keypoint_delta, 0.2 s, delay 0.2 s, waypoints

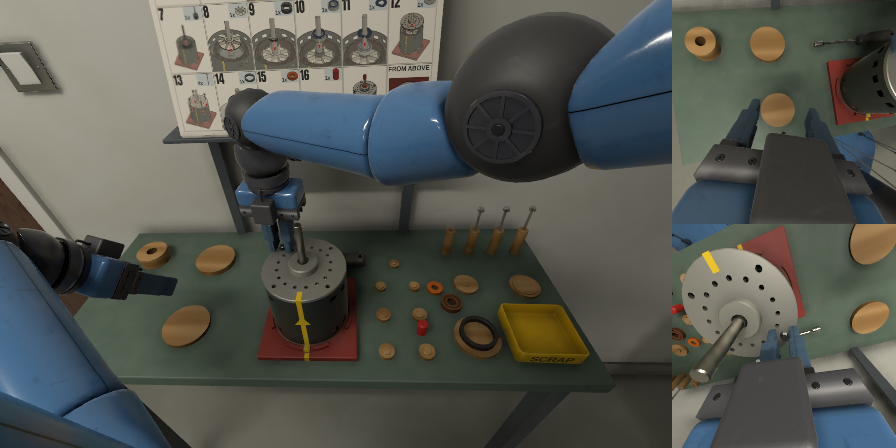R -115 374 408, 0 100 0, -98 0 18, 18. L -321 378 333, 20 82 54, 94 0 -34, 66. Base. Camera 1314, -3 64 77, 100 5 0

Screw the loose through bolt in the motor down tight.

R500500500483500507517500494 L500500500 B500500500
